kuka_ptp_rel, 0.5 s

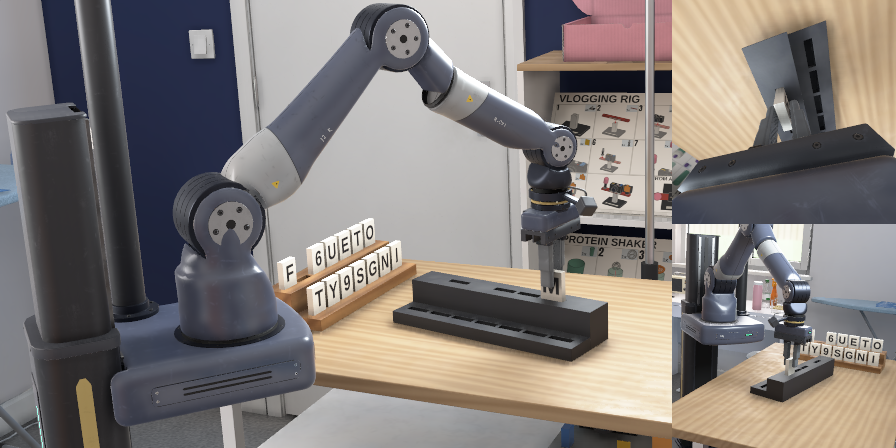R joints -2 56 65 0 59 64, 618 19 904, 0 0 -100, -88 -47 0, 20. Torso joints 544. Base. Camera -296 -1511 1472, 32 91 -25, 93 -35 -7

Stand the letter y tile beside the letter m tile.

PTP_REL {A1 -0.02, A2 -1.36, A3 -0.19, A4 0.00, A5 1.54, A6 0.03}
GRIP(26.0)
